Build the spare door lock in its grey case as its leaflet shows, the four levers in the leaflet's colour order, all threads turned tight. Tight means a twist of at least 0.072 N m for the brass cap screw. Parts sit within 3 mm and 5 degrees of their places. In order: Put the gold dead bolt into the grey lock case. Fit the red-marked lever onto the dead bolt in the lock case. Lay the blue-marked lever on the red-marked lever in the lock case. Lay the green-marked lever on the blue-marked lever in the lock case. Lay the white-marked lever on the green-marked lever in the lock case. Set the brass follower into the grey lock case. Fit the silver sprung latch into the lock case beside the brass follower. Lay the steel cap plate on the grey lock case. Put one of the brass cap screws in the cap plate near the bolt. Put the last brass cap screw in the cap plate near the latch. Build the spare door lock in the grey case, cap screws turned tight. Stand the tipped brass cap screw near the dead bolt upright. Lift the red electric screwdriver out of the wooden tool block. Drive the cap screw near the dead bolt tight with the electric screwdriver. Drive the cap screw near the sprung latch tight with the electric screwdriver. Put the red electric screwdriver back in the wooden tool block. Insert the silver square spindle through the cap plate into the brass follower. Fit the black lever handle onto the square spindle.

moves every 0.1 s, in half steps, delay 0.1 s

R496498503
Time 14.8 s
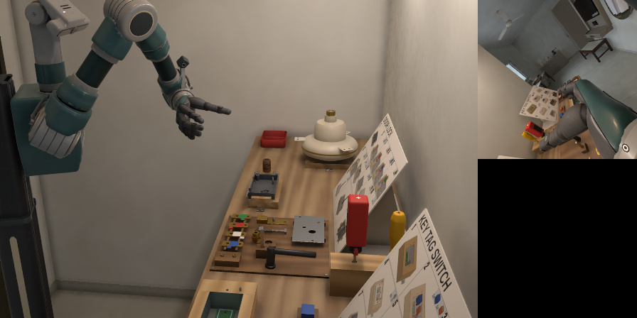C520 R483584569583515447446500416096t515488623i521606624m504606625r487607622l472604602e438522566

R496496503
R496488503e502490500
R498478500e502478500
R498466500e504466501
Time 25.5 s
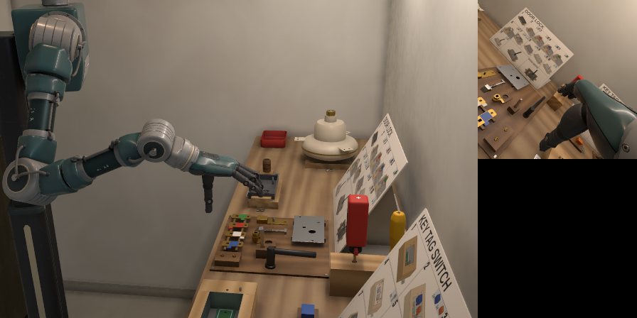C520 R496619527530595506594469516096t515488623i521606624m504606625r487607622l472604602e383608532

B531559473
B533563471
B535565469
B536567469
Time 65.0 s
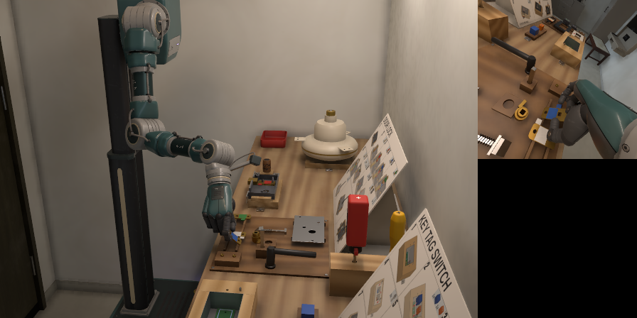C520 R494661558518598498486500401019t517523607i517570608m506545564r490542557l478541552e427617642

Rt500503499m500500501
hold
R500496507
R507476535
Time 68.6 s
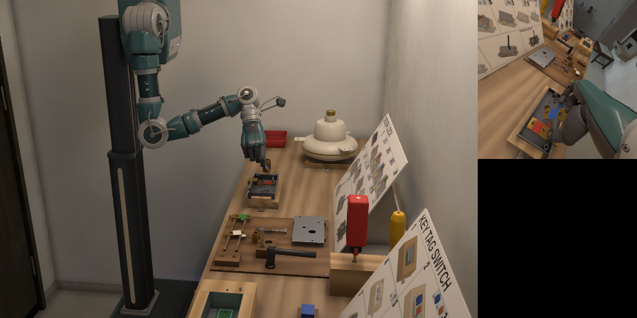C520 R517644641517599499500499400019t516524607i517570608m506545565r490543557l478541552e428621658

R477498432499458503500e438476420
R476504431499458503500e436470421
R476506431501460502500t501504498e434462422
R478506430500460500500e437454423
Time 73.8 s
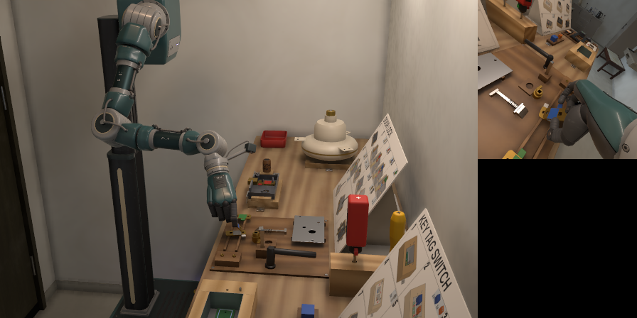C520 R495658570519598500507498400019t517524606i517570608m506545565r489542558l479541552e406607627

R502506503
R499510503500498500500
R495512503
R489514502
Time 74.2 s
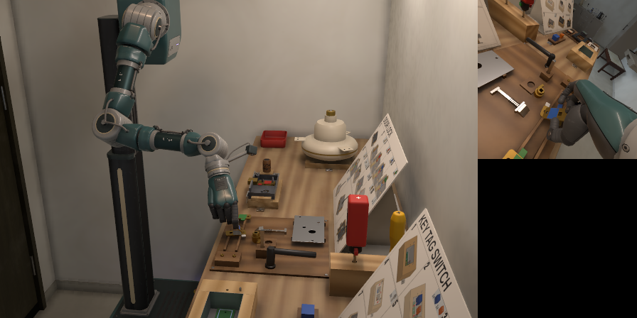C520 R496660570519598500508498400019t517524606i517570608m506545565r489542558l479541552e406607627

R489514502
R492516502
R494514501
R497514502
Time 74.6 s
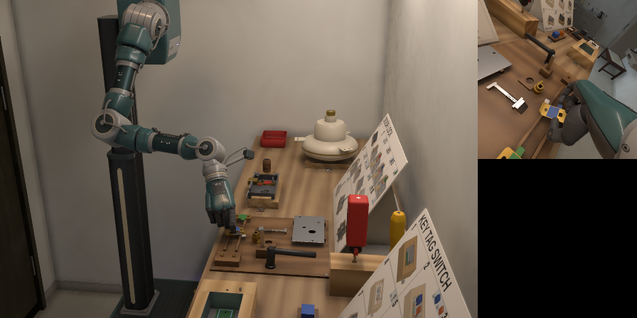C520 R494663570519598500508498400019t517524606i517570608m506545565r489542558l479541552e405607628

R499512503
R499510503
R499508503
hold
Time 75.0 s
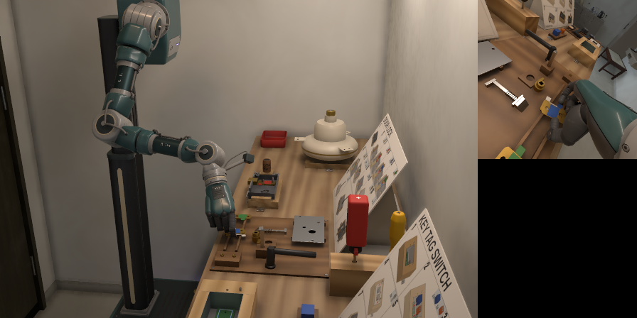C520 R494666570519598500508498400019t517524606i517570608m506545565r489542558l479541552e406608629

hold
Rt500504499m500500499l500500499
hold
Rr500500499
Rt500502499i500498499
Rt500499500i500501500m500500501r500500501l500500501
Rr500500501
Rt500497500i500502500
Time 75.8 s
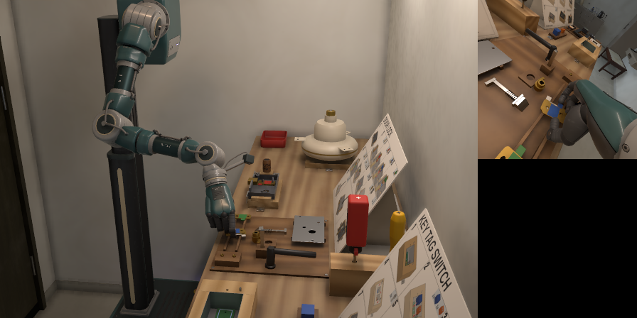C520 R494666570519598500508498400019t517524606i517570608m506545565r489542557l478541552e406608629

Rt500497500i500503500
hold
Rm500499503r500500502l501499502
Rm500499505r500499504l501498503
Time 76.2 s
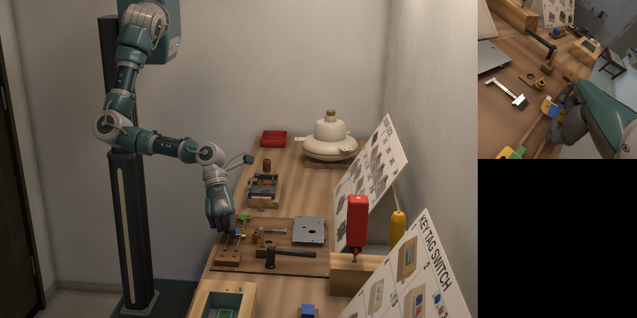C520 R494666570519598500508498400023t517520606i517573608m506545565r490542558l478541553e406608629

R498498501t499500500i499500500m500500506r500500504l500499502
R498500501497502499500m500500506r500501503l500500502
R497502502r500500502l500500502e499498498
Rr500500502
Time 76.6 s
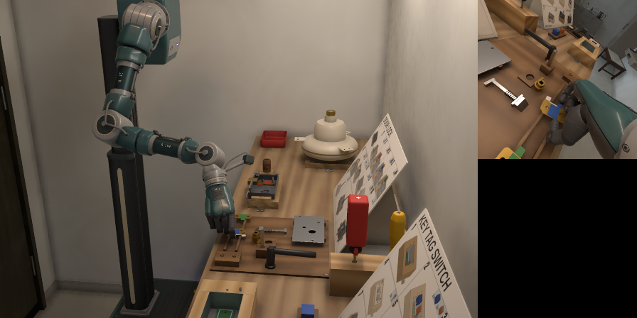C520 R494666570519598499508497400023t516520606i516573608m506544572r490542562l478540556e406608629

R497500502m500500501l501500502
Rr500500502
Rr500499501l501500502
R498500501
Rt500500501r500499501
Rt500504500i500496500r500499501l500499501
Rt501505500i501495500
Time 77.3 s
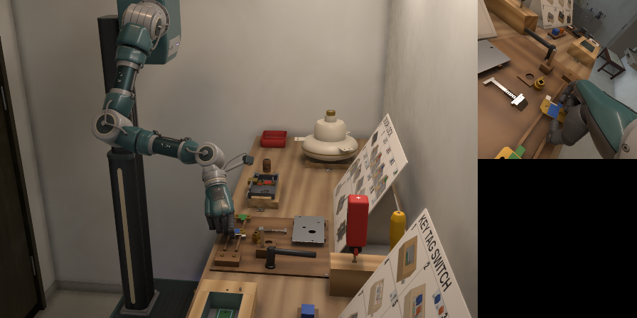C520 R494667570519598499508497400023t517520606i516573608m506544574r490541565l479540559e406608629

Ri501495500
Rt500499500i500499500
Rt499502500i500497499m500500499r500500499l501500499
Rm500500497r500500497l501501498
Rt500504499i501496498l501500497
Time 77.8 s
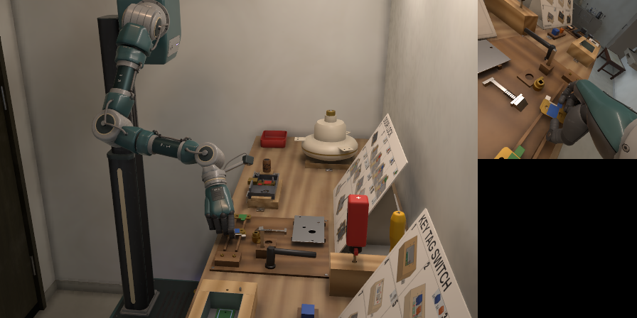C520 R494667570519598499508497400019t517523606i517570608m506544573r490540565l479539559e405608629

Rt500504499m500500497r500500497
Rm500500497r500501498l500500498
Ri500496499r500501498
Rl500501499
R499500503
R502486511500502500500
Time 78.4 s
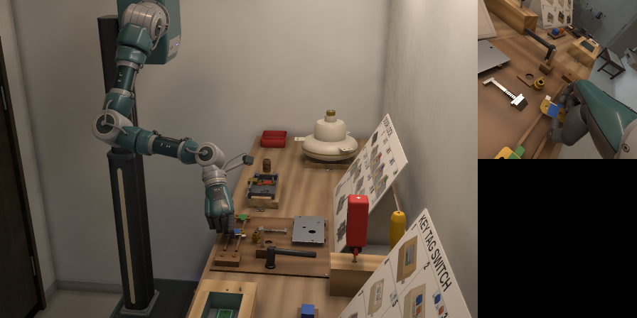C520 R494667570519598499508497400018t517524606i517570607m506544569r490541561l479539556e406608629

R506466522
R506462522
hold
R500494504r500500499l500500499
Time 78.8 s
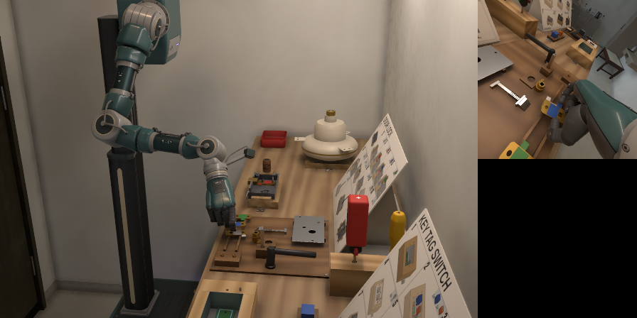C520 R494662573519598498507497400018t517524606i517570607m506544569r490541561l479540556e405608629

Rm500500499
Rm500500498r500501498l500501498
Rr500501498
Rm500501498e513520530
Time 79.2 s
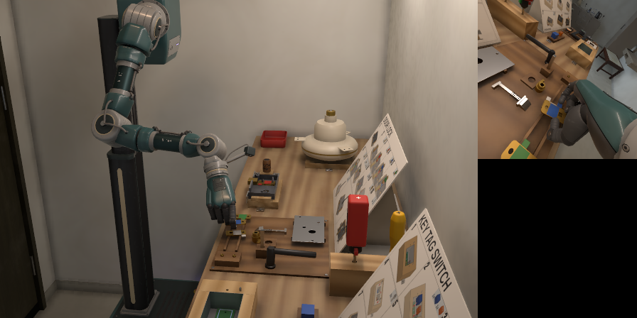C520 R495661573519598499507497400018t517524606i517570607m506544568r490541560l478540555e405608629

R498498501500502500500e527538558
Rr500500499e536544574
Rm500500499l500500499e541538571
R498500501498500501500e544532569
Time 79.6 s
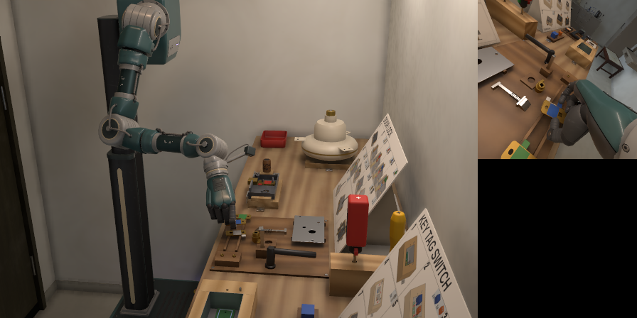C520 R495661573519598499506498400018t517524606i517570607m506545566r490542559l478541554e409614639

Re551528568
Re548522560
R498498504
Rl501500500
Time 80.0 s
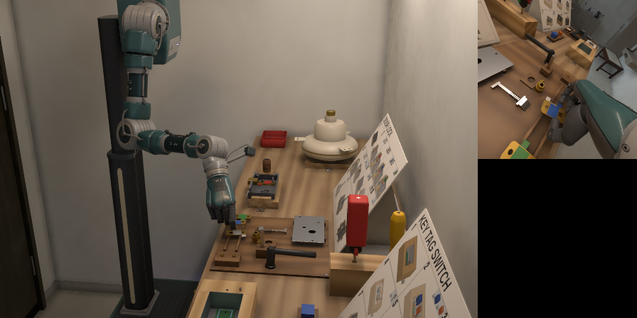C520 R495662573519598499506498400018t517524606i517570607m506545565r490542558l478541553e419620652

hold
hold
hold
R510482538500504500500e487498498
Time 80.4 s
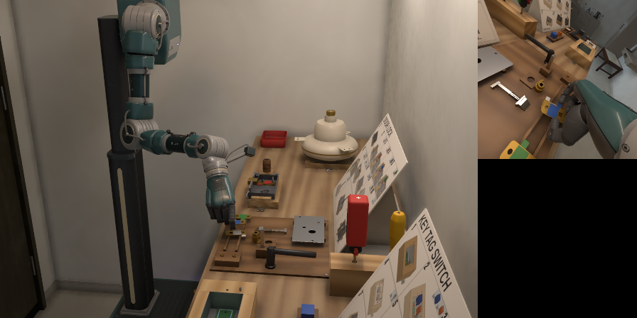C520 R495661573519598499506497400018t517524606i517570607m506545565r490542558l479541553e420620654

R522466575500506500500e474496494
R531464602500508500500e472496495
R531474607500508500500t501504498i501495499m500500499r500501499l500500499e485498497
R532482608500508500500t501505498i501494499l500501499e495500503
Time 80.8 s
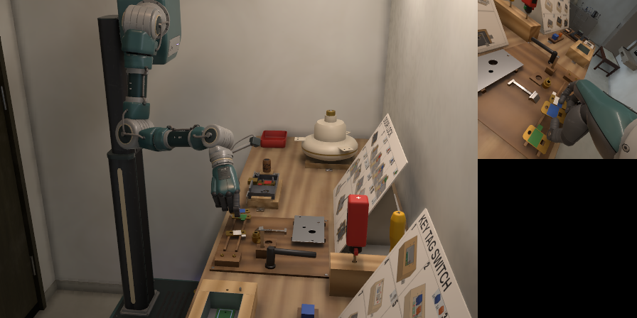C520 R498657585519598498503497400018t517524606i517570607m506545565r490542558l479541553e416620653

R534484607500508500500t501506498i501494498m500500498r500501498e504500502
R535486609502508499500t500507498i501493498l500501499e512500497
R533486610502508499500i501492497e521502500
R533488610502508499500e530504499
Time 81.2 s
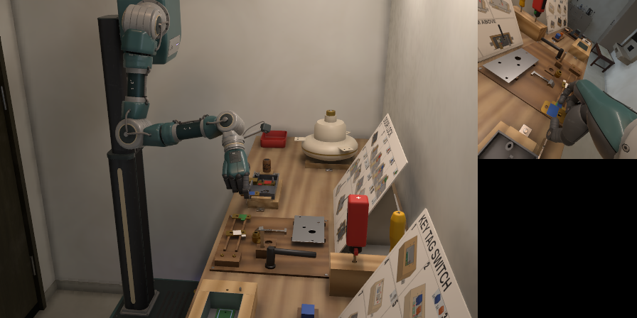C520 R505653606518598496497497400018t517524606i517569608m506545563r490543556l478542552e416620654

R533490610500508500500t500508497e537502500
R532494608500508500500e543502507
R531498607503508501500e546506531
R530508600503508501500e543508547
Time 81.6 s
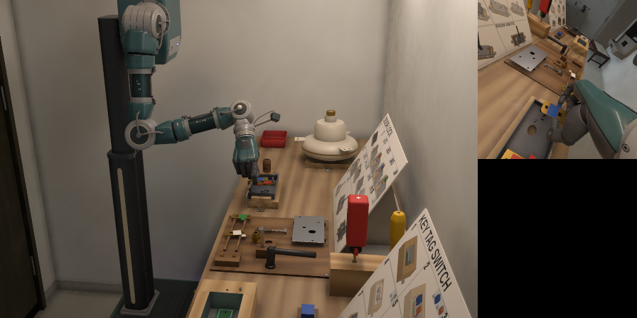C520 R512652628518598495491496400018t517524607i517569608m506545563r490543556l478542551e423620655

R526516589t500506498i501493498
R518526563500504500500t500504498i500496498
R509528539t500503499i500497499
R504518519m500500501r500500501l501499501
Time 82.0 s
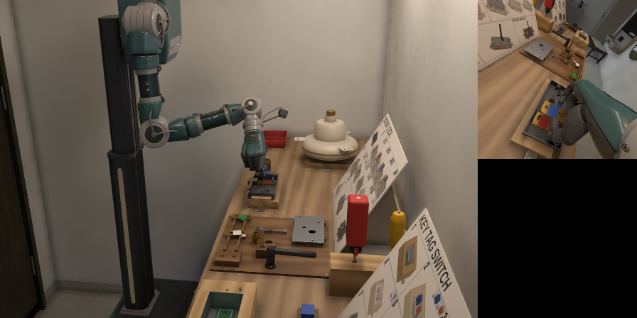C520 R518655645517598495487497401018t517524607i517569608m506545563r490543556l478542551e430622664

hold
Rm500500502
hold
hold
R498500501499500503500
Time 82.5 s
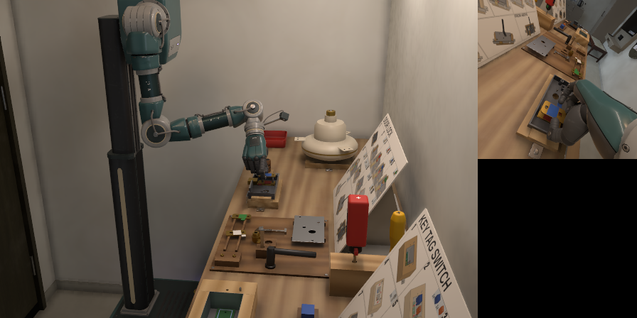C520 R518657647518598495486497401018t517524607i517570608m506544565r490543557l479541552e430622666

R498502501500498504500
R498504501500498504500
R497506502
R497506502
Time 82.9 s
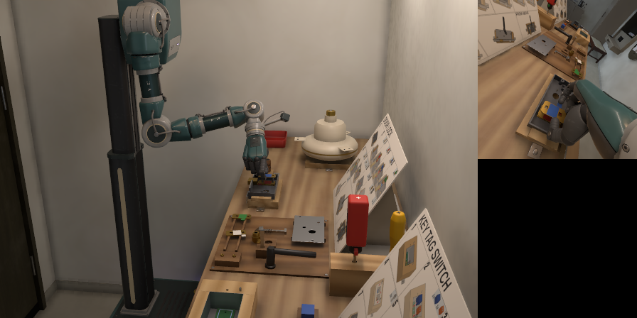C520 R518658647515599495487497401018t517524607i517570608m506545565r490543557l479541552e431622666

R497506502
hold
hold
R499500503
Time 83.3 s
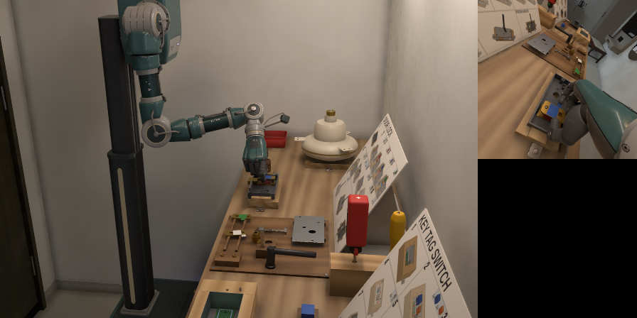C520 R518659647515599495487497401018t517524607i517570608m506545565r490543557l479541552e431622666

hold
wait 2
R498500501509500499500
R498504501516502500500
R498508501520502498500
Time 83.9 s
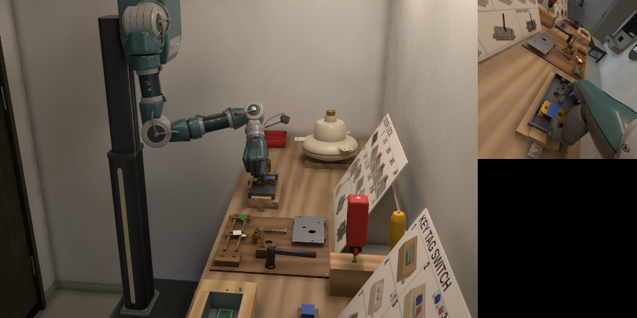C520 R518659647515599497487499401018t517524607i517570608m506545565r490543557l479541552e431622666

R498508501517500497500
R498508501512500497500e496500486
R498508501509500499500e498498480
R498504501506500499500e500498484
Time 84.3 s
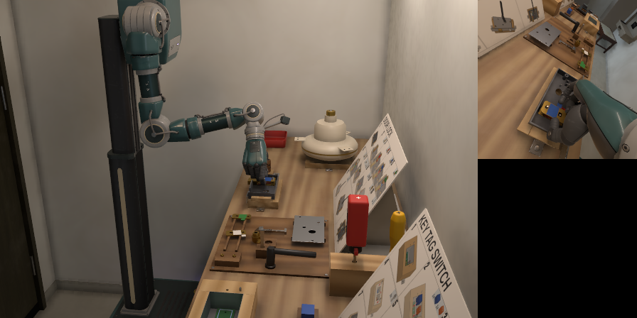C520 R518661648516598509487511402018t517524607i517570608m506545565r490543557l479541552e430622665

hold
R499500503500500500500
hold
hold
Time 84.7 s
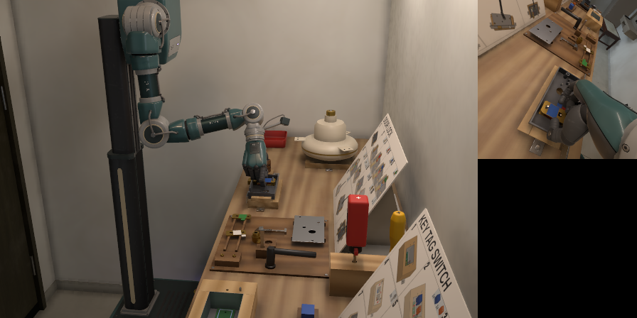C520 R518662647517598511487514402018t517524607i517570608m506545565r490543557l479541552e430622664

Rt500501499i500498499
Rt501500500i500499500
Rt500499500i500501500
Rt500498500i500502500
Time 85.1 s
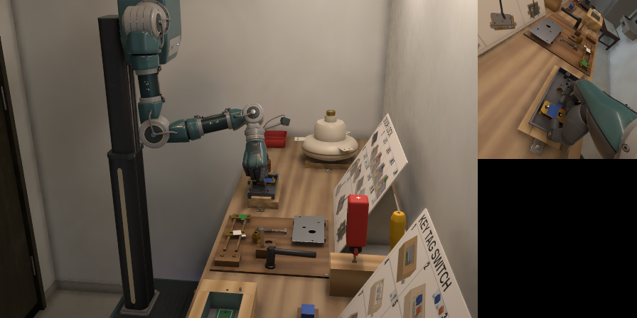C520 R518662647516598511487514402018t517524606i517570608m506545565r490543557l479541552e430622664

Rt500497500i500503500
Rt499496501
Rt499496500
Ri500501500
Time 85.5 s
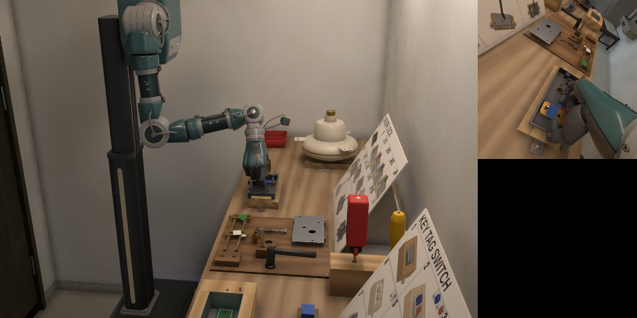C520 R518662647517598511487514402022t517522606i517572608m506545565r490543557l479541552e430622664

R498500504
hold
R496486498t500499501
R492464486496500498500
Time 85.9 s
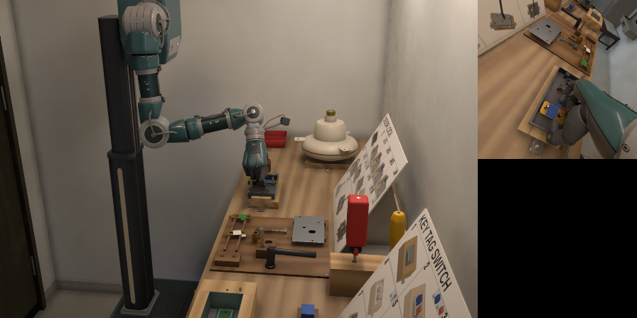C520 R518662648516598512487514402025t516519606i517573608m506545565r490543557l479541552e430622664

R484454461491502496500t500501500m500499503r500499502l500499502
R471464429487502494500m500499505l500499504e469494446
R463480404484502493500m500500506r500497504l500499503e455488429
R459492392482502492500i500500499m500500506r500497504l501498503e447486431
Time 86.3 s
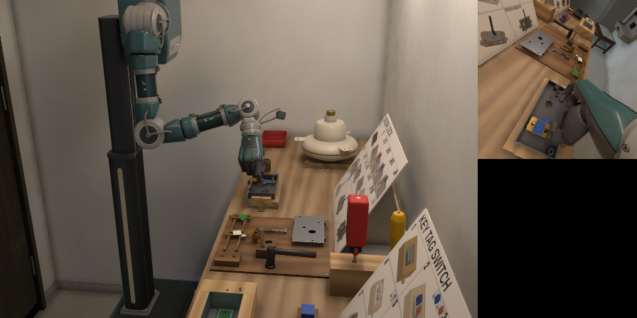C520 R514654637520598505486508401024t516520606i517573608m506543569r490542559l479540554e427621659

R459500392484502496500r500498504l501498503e449484444
R460504394488502500500r500500502e456482447
R461506393492500502500m500500501r500500502e463478448
R464510394493500504500m500500501r500500502l500500501e466476448
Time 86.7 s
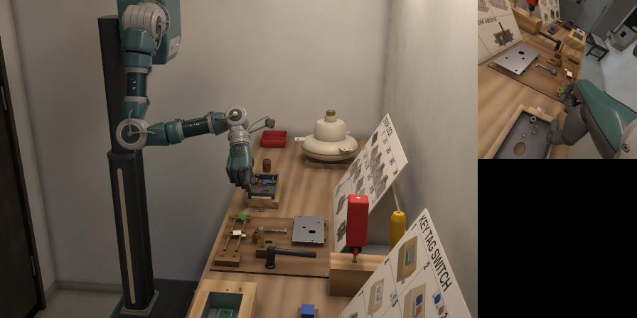C520 R507655614522598496485499401023t516520606i517573607m506544573r490539563l479538558e417618646

R465514403496500505500
R470518420500500504500l500501501
R479516447r500501501
Rl500501501
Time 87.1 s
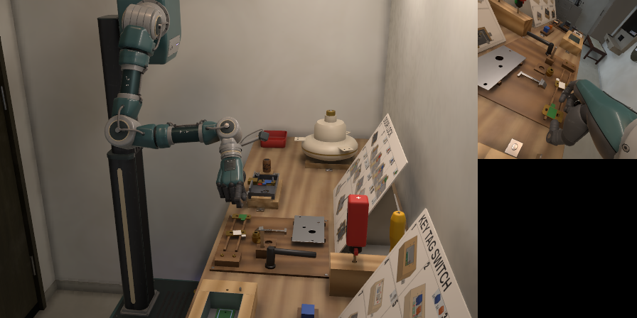C520 R500658595519598495485497401023t516520606i517573607m506544574r490539565l479538559e412614637

R496500498
R499498503
hold
R499502503
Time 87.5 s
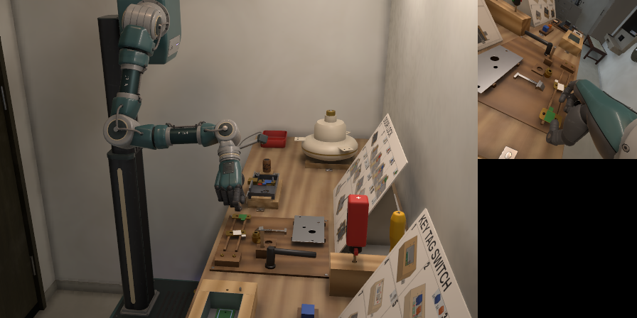C520 R499659594519598495485497401023t516520606i517573607m506544574r491540566l479539560e411613636

R498520501
R498538501
R498544501
R499536503
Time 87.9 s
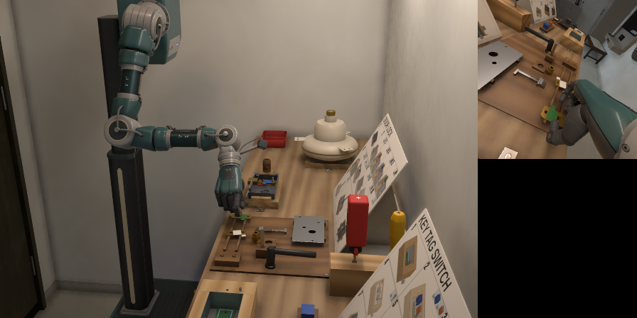C520 R499664593519598494485497401023t516520606i517573607m506544574r491540566l479539560e411614637

R499520503500498500500
hold
R498500501500500500500
hold
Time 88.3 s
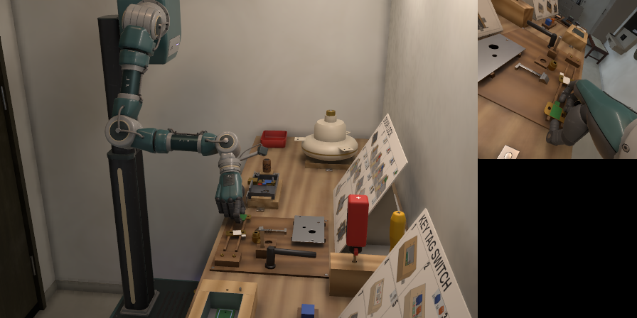C520 R499668593519598495486498401023t516520606i517573607m506544574r491540566l479539560e411614638

hold
Rt501505500i500495500
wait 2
Rt500500499i500499500
Rt500502499i501497499m500500498r499500499l500500499
